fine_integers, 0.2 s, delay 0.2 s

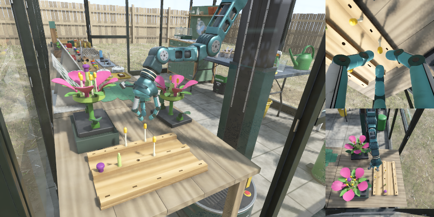R 593 22 149, -1 -1 -100, -97 -23 1, 28, tips 0 -22 152, 19 11 152, -19 11 153. Base. Camera 951 647 509, -53 -74 -41, -83 56 4
59291,2155,14892,24601,-19376,-56,2754,0,-2196,15231,1928,1113,15208,-1905,1100,15261,0,0,0

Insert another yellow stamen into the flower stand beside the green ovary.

59251,1979,13942,24627,-19405,15,2785,0,-2213,15239,1964,1072,15203,-1879,1127,15265,-2,0,-1
